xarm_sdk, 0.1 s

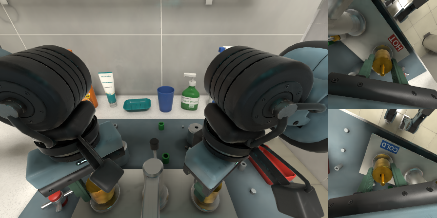R 349 -86 91, 0 0 -100, -60 80 0, 40. L 348 124 91, 0 0 -100, -60 80 0, 40. Base. Camera 220 1 360, 82 0 -58, 0 -100 0
right.set_servo_cartesian([348.8, -86.1, 90.7, 180.0, 0.0, -143.2])
right.set_gripper_position(312)
left.set_servo_cartesian([347.5, 123.8, 91.3, 180.0, -0.1, -142.9])
left.set_gripper_position(312)
base.move(0.0, 0.0, 0.0)

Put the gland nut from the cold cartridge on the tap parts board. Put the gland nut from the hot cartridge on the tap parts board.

right.set_servo_cartesian([349.7, -86.2, 89.5, 179.6, 0.4, -121.2])
right.set_gripper_position(243)
left.set_servo_cartesian([347.5, 123.3, 89.3, 179.9, -0.1, -120.9])
left.set_gripper_position(243)
